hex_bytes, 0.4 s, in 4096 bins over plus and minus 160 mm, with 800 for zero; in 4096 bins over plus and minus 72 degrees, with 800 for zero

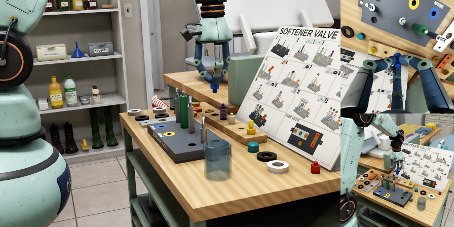R 104 182 994, 1 100 0, -16 0 99, 7, tips 0 -11 146, 11 6 146, -10 5 146. Base. Camera 340, -1 26 96, 100 5 0

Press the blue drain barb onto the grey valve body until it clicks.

B889545F07FE7FD69DFFF800800800800800800800800800800800800
